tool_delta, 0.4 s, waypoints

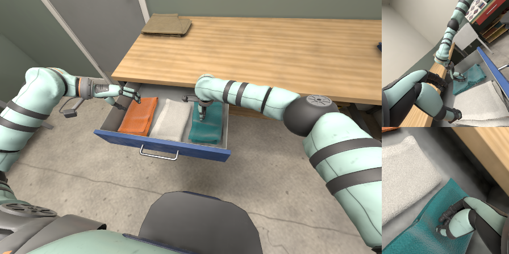R 25 526 341, -9 88 -47, 17 48 86, 6, tips 13 30 104, 18 48 106, 3 49 105. L -241 358 300, 33 94 9, -91 34 -25, 53, tips 13 -6 105, 18 -72 105, 4 -72 105. Base. Head 12 46. Camera 1230, -5 87 48, 100 5 0

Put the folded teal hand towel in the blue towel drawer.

R500500501500500500494t500504500i500495499m500496500 L500500500500500500501t500500500i500500500m500500500 B500500500
